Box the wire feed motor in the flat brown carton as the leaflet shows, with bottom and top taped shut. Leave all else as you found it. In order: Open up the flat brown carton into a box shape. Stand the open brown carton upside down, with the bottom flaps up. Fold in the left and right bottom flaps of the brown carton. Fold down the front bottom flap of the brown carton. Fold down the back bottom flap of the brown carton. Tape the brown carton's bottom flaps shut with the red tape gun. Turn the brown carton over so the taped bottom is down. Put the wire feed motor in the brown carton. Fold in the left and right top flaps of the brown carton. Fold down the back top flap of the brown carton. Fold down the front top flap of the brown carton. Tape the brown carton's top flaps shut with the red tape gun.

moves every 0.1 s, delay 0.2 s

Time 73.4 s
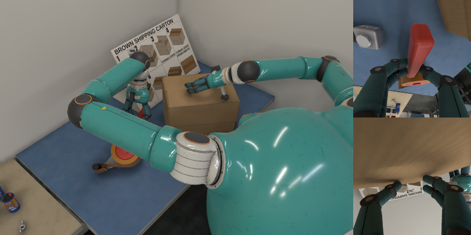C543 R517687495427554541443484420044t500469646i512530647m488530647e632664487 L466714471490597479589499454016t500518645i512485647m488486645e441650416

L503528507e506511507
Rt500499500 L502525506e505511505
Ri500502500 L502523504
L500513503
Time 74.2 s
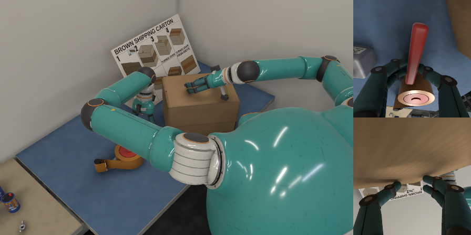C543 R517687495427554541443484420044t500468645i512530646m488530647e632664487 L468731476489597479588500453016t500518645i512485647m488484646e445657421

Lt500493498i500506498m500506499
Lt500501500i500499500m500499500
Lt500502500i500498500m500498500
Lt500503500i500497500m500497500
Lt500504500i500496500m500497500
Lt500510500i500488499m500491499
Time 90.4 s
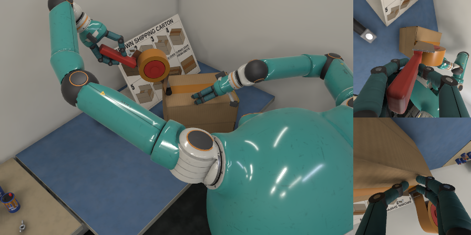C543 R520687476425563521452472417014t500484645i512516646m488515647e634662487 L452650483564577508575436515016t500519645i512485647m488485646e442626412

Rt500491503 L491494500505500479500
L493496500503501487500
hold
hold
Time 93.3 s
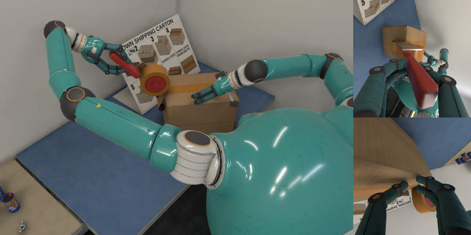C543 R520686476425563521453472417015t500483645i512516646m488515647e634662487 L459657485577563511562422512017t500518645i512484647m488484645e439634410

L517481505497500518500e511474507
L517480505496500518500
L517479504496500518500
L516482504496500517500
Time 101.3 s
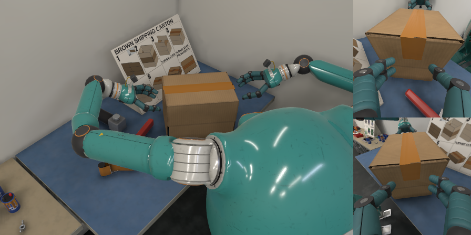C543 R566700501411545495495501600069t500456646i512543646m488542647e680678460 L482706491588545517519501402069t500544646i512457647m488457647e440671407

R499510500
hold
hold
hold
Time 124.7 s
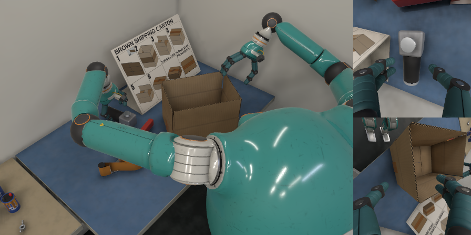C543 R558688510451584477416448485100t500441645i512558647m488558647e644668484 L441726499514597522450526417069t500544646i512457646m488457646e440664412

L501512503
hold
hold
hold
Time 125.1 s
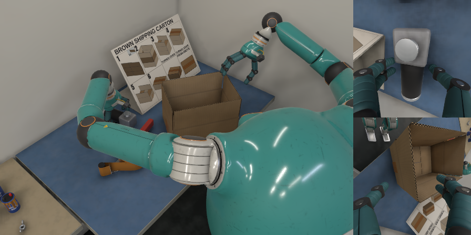C543 R558688510451584477416448485100t500441645i512558647m488558647e644668484 L442734500514597522450526417069t500544646i512457646m488457646e442667414

hold
Lt500496500i500504500m500504500
Lt500495500i500505500m500505500
Li500505500m500505500
Lt500495500i500505500m500505500
Lt500495500i500505500m500505500
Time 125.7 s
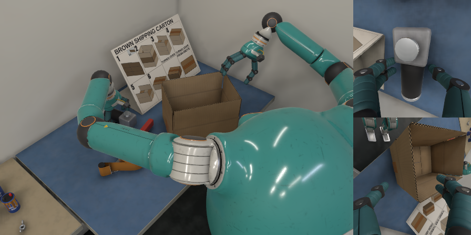C543 R558688510451584477416448485100t500441645i512558647m488558647e644668484 L442734500513597522450526417063t500541646i512460646m488460646e442667413

Lt500495500i500505500m500505500
Lt500495500i500505500m500505500
Lt500495500i500505500m500505500
Lt500495500i500505500m500505500
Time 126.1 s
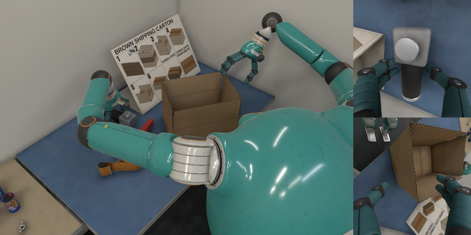C543 R558688509451584477416448485100t500441645i512558647m488558647e644668484 L442734500513597522450526417052t500535646i512466647m488465646e442667413

Lt500499500i500505500m500505500
Li500499500m500505500
Lt500494498i500504499m500503499
Lt500482495i500511497m500510497
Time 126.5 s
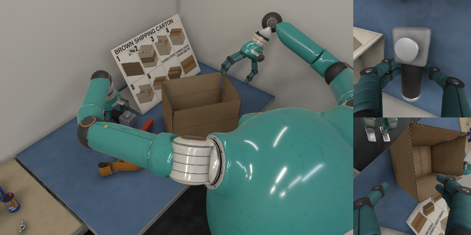C543 R558688510451584477416448485100t500441645i512558647m488558647e644668484 L442734500513597522450526417046t500533646i512469647m488470647e442667413

Lt500472491i500520495m500518495
Lt500470489i500522494m500521494
Lm500522494
hold
R501500500
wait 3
L503477498
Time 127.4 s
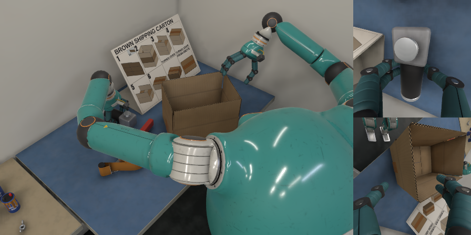C543 R558688509451584477416448485100t500441645i512558647m488558647e644668484 L442734500513597522450526417042t500530645i512471646m488471646e442667413

L506455496
L507441496
L510443492500499500500
L514447489500495500500
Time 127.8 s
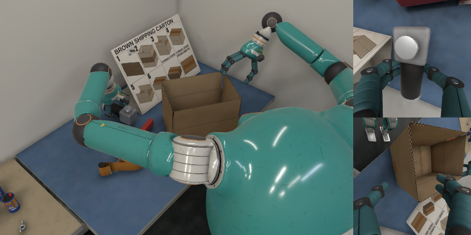C543 R558687510451584477416448485100t500441645i512558647m488558647e644668484 L444719499513597522450526417042t500530645i512471646m488471646e439661411

L519450488499490500500e493475490
L524454485499487500500e495476491
L528456483499486500500e496479491
L530459481499486499500e497480493
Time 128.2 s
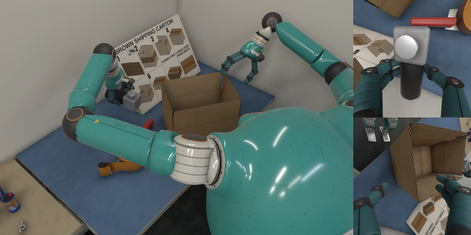C543 R558688510451584477416448485100t500441645i512558647m488558647e644668484 L452698494509597523461525411042t500530645i512471646m488471646e436651407

L532462481499486499500e498482496
L534462484500486500500e501483502
L539465488500486499500e505485509
L545474495500486499500e510489519
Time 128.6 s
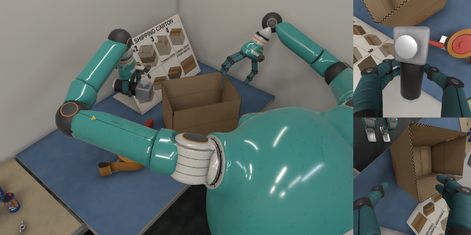C543 R558688510451584477416448485100t500441645i512558647m488558647e644669484 L465682486504597524481524405042t500530645i512471646m488471646e435643405

L549483501500486499500e515493529
L550492508500485499500e519497536
L551497513500485499500e524498539
L551499514501486500500
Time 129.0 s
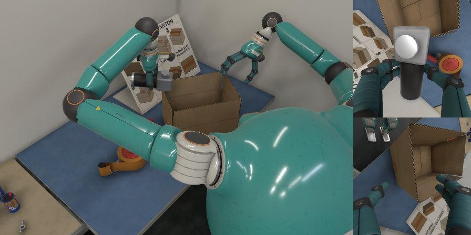C543 R558688509451584477416448485100t500441645i512558647m488558647e644669484 L486674486499597525502525403042t500530645i512471646m488471646e441640416

L551499514501487500500
R501501499 L551501514501489499500
L549501514501492499500
L541500512501496499500
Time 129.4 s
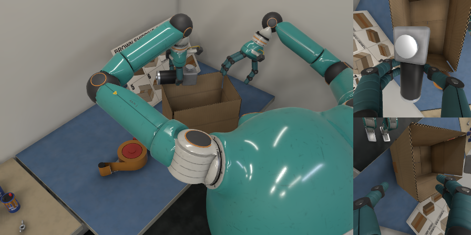C543 R558688509451584477416448485100t500441645i512558647m488558647e644668484 L508675493494597525520525405042t500530645i512471646m488471646e455639433

L530499509
L515498504
hold
L500498499
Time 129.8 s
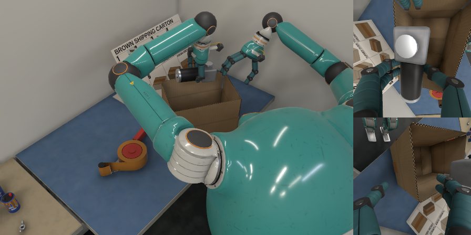C543 R559688510451584477416448485100t500441645i512558647m488558647e644668484 L521676497494597525524526406042t500530645i512471646m488471646e465639441

hold
hold
hold
hold
L499498499
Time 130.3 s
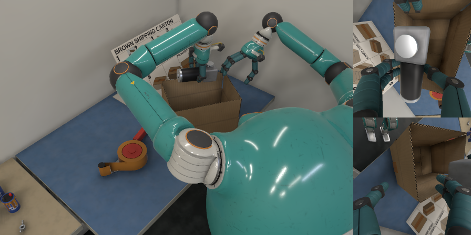C543 R559688510451584477416448485100t500441645i512558647m488558647e644668484 L521676497494597525524526406042t500530645i512471646m488471646e465639441

hold
L500498499
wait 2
L500517499500499500500
L499536498
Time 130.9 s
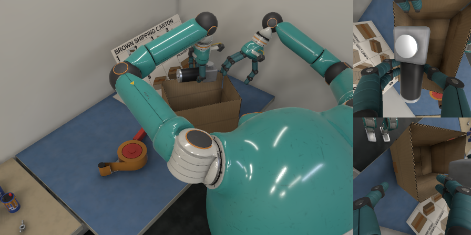C543 R559688509451584477416448485100t500441645i512558647m488558647e644668484 L521676497494597525524526406042t500530645i512471646m488471646e465639441

L499545498e494523497
L499542499e495521496
L499543498e496522496
L499543497500499500500e497523496
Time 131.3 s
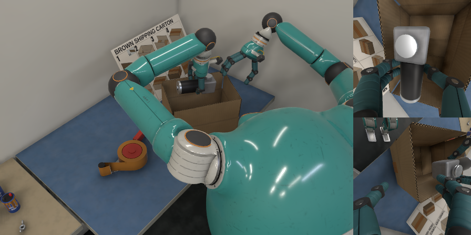C543 R558688510451584477416448485100t500441645i512558647m488558647e644668484 L520694496493597525525526407042t500530645i512471647m488471646e463649440

L499543497e498524496
L499542498e499523496
L499542498e500522496
L499539498e500521496
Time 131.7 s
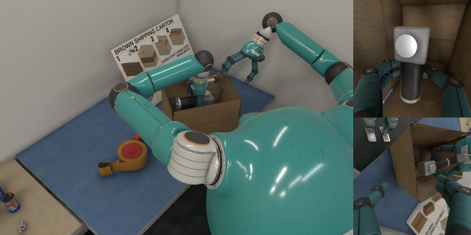C543 R558688510451584477416448485100t500441645i512558647m488558647e644668484 L520714495493597525525526407042t500530645i512471647m488471646e462659438

L500529499e501516497
L500519500e501510498
L500513500501500500500e501507498
L500513499e501507498
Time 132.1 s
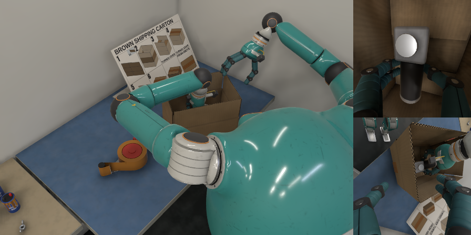C543 R558688510451584477416448485100t500441645i512558647m488558647e644668484 L520728495493597525525526407042t500530645i512471647m488471646e463667437

L501508499e501504499
hold
hold
L500502499t500479493i500517495m500518495
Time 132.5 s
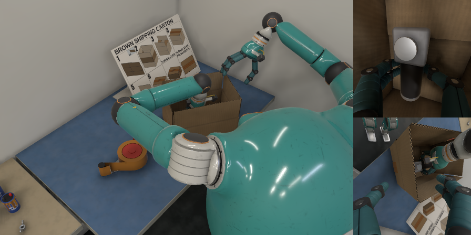C543 R558688509451584477416448485100t500441645i512558647m488558647e644668484 L520731495493596526526526407042t500530645i512471646m488471647e463669436

Lt500493499i500506499m500506499
Lt500501500i500499500m500499500
Lt500502500i500498500m500498500
Lt500503500i500497500m500497500
Lt500504500i500497500m500497500
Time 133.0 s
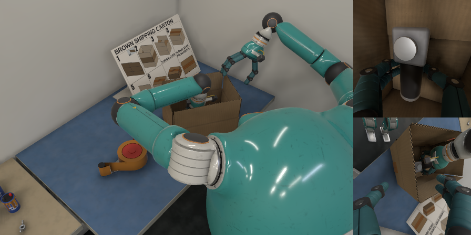C543 R559688509451584477416448485100t500441645i512558647m488558647e644668484 L520732495493596526526526407046t500531645i512468646m488468647e463669436

Lt500508500i500493500m500492500
Li500492500m500494500
Li500495500
hold
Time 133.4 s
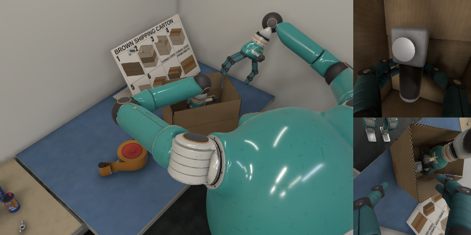C543 R559688509451584477416448485100t500441645i512558647m488558647e644668484 L520732495493597525525526407058t500538645i512462646m488462647e463669436

hold
L500496500i500501500
L500489500
L500476500
L500464500
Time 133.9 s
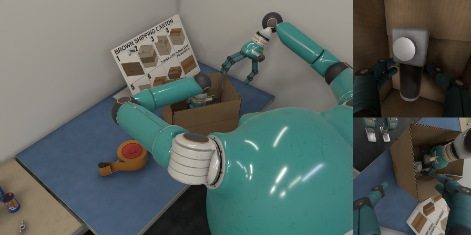C543 R559688509451584477416448485100t500441645i512558647m488558647e644668484 L520730495493597525525526407061t500540645i512461646m488461647e463668437

L500456500
L500453500
L501452500
L501451500e501471504
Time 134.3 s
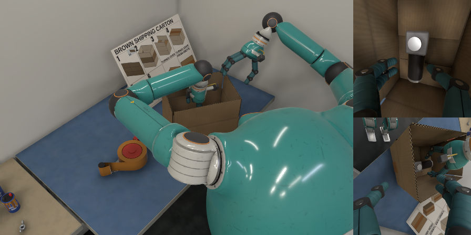C543 R559688509451584477416448485100t500441645i512558647m488558647e644668484 L520712495493596525525526407061t500540645i512461646m488461647e461659438

L500451500e501470504
L500451500e502472503
L500453500e504474503
L497454499500500498500
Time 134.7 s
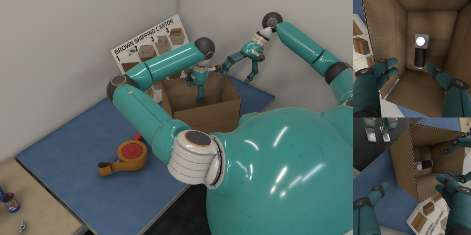C543 R559688509451584477416448485100t500441645i512558647m488558647e644669484 L520691495493597525525526407061t500540645i512461646m488461647e462647439

L479472494502500488500
L460490488504501477500
L449500485504501472500
R497499499 L448500485504501471500
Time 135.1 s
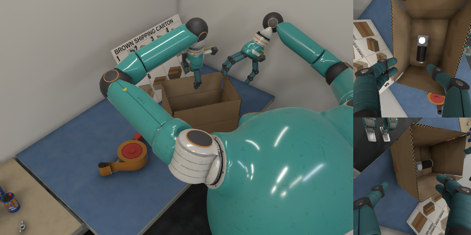C543 R559688510451584477416447486100t500441645i512558647m488558647e644668484 L512678492510595528529524407061t500540645i512461646m488461647e451645430

R494500498 L451500486503502471500
R488502497 L453501487502502471500
R484503496500499500500 L455510489502502471500
R483503495 L461521490501502471500
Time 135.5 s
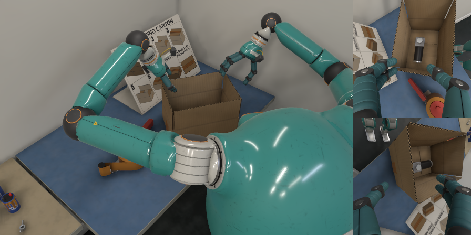C543 R556688509451584477416448485100t500441645i512558647m488558647e642669484 L491678486550581532536514408061t500540645i512461646m488461647e435655402

R483502495500499500500 L479535495501503474500
R485501496 L498543500501503479500
R491501498 L506540503500502488500
L507529502
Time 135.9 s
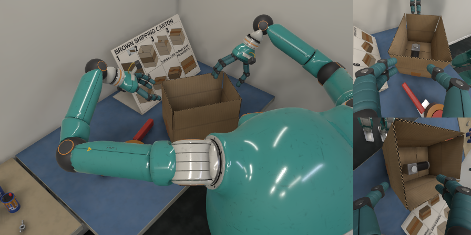C543 R549689506452584477416448484100t500441645i512558647m488558647e636669485 L482691484577555531536502407061t500540645i512461646m488461647e434671392

L505515501
L502506500
hold
hold
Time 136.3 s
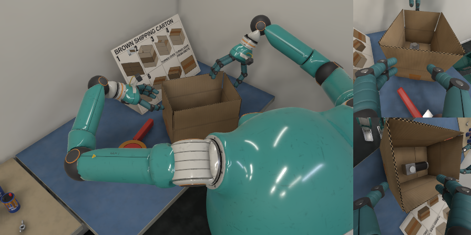C543 R548689506452584477416448484100t500441645i512558647m488558647e636669485 L484698484579553530536500407061t500540645i512461646m488461647e436676392

R493501498499500500500 L507498502t500497500i500503500m500504500
R485502496 L515497505499501501500t500494500i500504500
R481501495 L519498506499502503500t500497500i500503500m500503500
R480501495 L521499507499504506500t500493499i500506499m500506499
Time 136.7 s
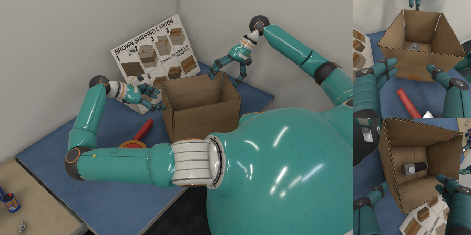C543 R545690505452584476416447484100t500441645i512558647m488558647e633669485 L487698485579554530535500406057t500538645i512463646m488463647e437676394

R478504494501500499500 L523502507499504508500t500501500i500501500m500501500e503492518
R477507494501500498500 L524506507499504508500
R475511493501500496500t500504502 L522509506499502508500t500502501
R475515493501500495500t500505502 L520512505499501508500t500502501
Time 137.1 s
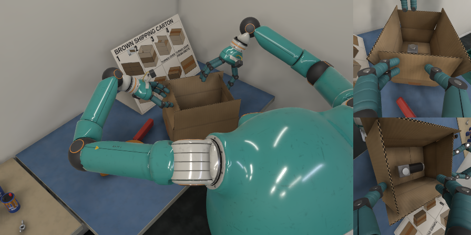C543 R536691503454586477415450484104t500437644i512558647m488558647e626669486 L496699488575562524529502404052t500535645i512466646m488466646e438673401

R477517493502499493500t500507502 L516513504501500508500t500502501m500499500
R479519493503498490500 L513514503502499508500t500503501
R480521494504498487500t500509502 L510514502502499507500
R482524494504498485500t500510502 L507514501502500506500
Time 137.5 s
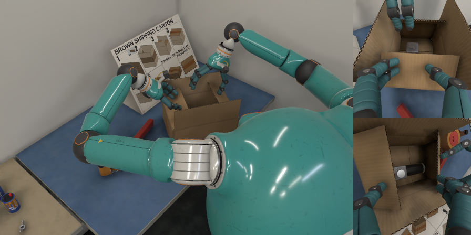C543 R527698500465591479410461481105t500436645i512558647m488558647e614667486 L502704490567571524528506404054t500536645i512465646m488465647e440673406

R487524496504498484500 L505513501502501506500
R491524497504498484500t500508501 L504513501502501505500
R493524497504498484500 L503511501501501505500
R494522497504498486500t500504500 L501508500501501504500
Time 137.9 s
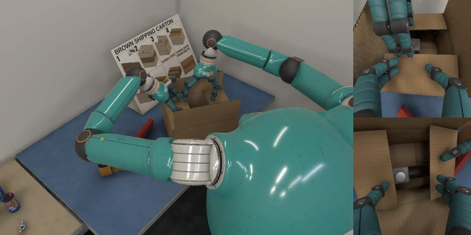C543 R523708499489598484404486477098t500443646i512558647m488558647e598663483 L505709490561575525526510404055t500537646i512465646m488465647e441674407

R496515498503499491500 L495493497
Rt500501500 L488478494502502501500
Rm500504500 L484470492503505504500t500499500i500506500
Rt500499500m500504500 L483471493506509507500i500505500
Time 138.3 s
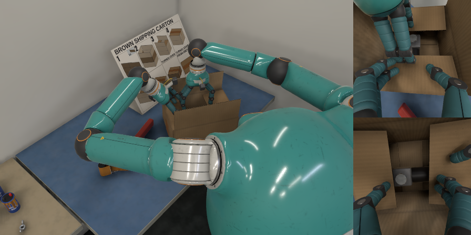C543 R521713498503599488403500474095t500445646i512558647m488556647e590661480 L502707489559577525524512404058t500538646i512461647m488465647e440671406

Rt500499499m500504499 L483471494509515512500i500502500
Rt500498499m500504499 L484472493512521517500i500500499
Rt500497499 L485471492512524519500i500499500
Rt500497500m500504499 L487472490511525519500
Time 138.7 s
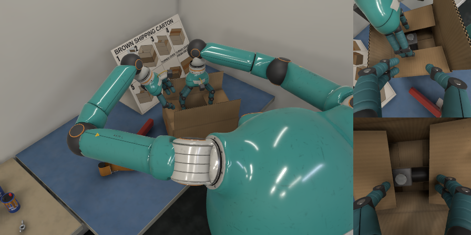C543 R521713498503599488403500475096t500444646i512558647m488557647e590661480 L495695486550584524500527404055t500537646i512466647m488465647e437663405

Rt500496500 L491475485510526518500
L497479478508527518500e497478497
Rt500496500 L504485474507527518500
Rm500503500 L510491471506527518500
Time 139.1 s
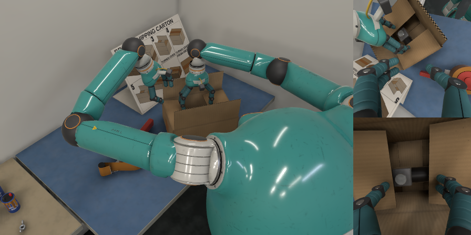C543 R521713498503599488403500475099t500442645i512558647m488558646e590661480 L491684479534592521455535418055t500537646i512464647m488465647e436653405

L514497471504528517500
L516499472503528517500
L517501471502528517500
L517501472500528516500
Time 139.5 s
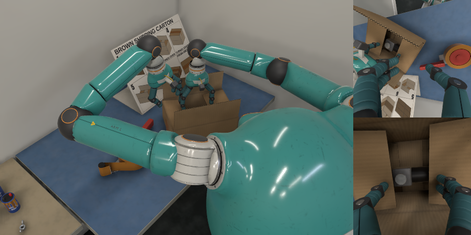C543 R521713498503599488403500475101t500440646i512558647m488559646e590661480 L496682467517597518418524447055t500537646i512464647m488465647e436648406

L519505476499528516500
L521510481498526515500e512488523
Rm500502500 L522517492498517509500e512492522
L521521502
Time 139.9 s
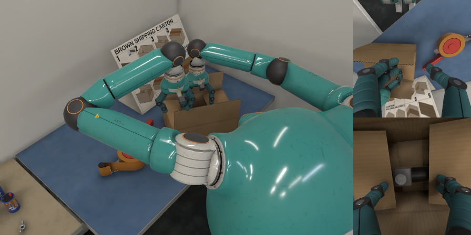C543 R521713498503599488403500475101t500440646i512558647m488559646e590661480 L504684456500599514401502486055t500537646i512464647m488465647e440645414

L517520506
L511514508
R501502501 L504509511
Rm500501501 L499504513
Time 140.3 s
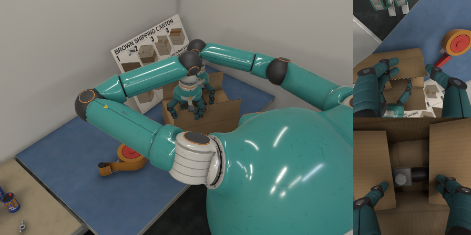C543 R521713498503599488403500475102t500440646i512558647m488559646e590661480 L511692457498599514400499491055t500537646i512464647m488465647e444648421

Rt500500499 L496503514502499499500
Rm500501500 L495504514504499498500
L495506515505499497500
Rt500503501i500498500m500499500 L495508516505498497500
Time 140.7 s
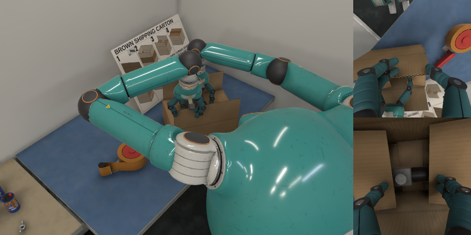C543 R521713498503599488403500475102t500440645i512558647m488559647e590661480 L510693463499599516400501490055t500537646i512464647m488465647e444650421

Rt500507502i500495501m500496501 L495510517504496497500
Rt500508502 L495512518502495498500
Rt500506501 L495513519501495498500t500501500
Rt500503500i500499500m500497500 L495514518501496498500
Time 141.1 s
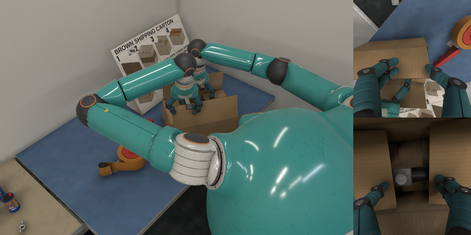C543 R521713498503599488403500475097t500443646i512555647m488559647e590661480 L508697469501598521401505485054t500536646i512464647m488465647e444652420

Rt500501500i500501499 L497510511501497499500
Rt500499500m500498500
Ri500502499
Rt500498500i500502500
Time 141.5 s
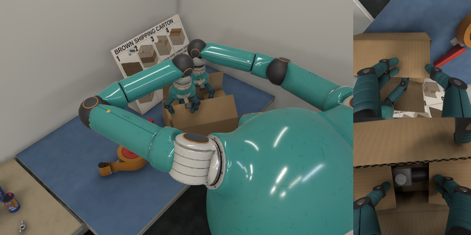C543 R521713498503599488403500475095t500444646i512555647m488558647e590661480 L507700474501598522402506480054t500536645i512464647m488465647e444654421

R501501501t500503500i500498500m500496500 L499501501500501499500
R501494500t500513500i500490501m500489501 L500500499t500502500
R501486500t500524499i500481500m500481501 L500498498500501499500
R501481500t500531497i500476499m500475500 L500499498
R501480500t500526496i500480498m500478499
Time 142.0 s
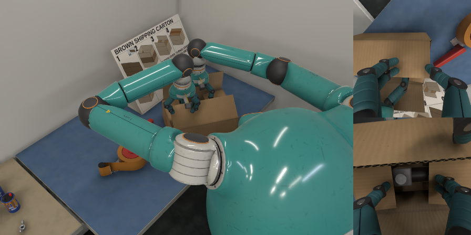C543 R521711498503599488403500475085t500450646i512551647m488554647e590660480 L507699473502598522402506481054t500536645i512464647m488465647e444654420

R500479500t500520495i500483497m500481497 L500501500500501500500t500502501
R500480499500498500500t500522492i500476494m500476494
R501480499499493503500t500490503i500501501m500500501e505488504
R501480500498486506500m500506502 L499501501
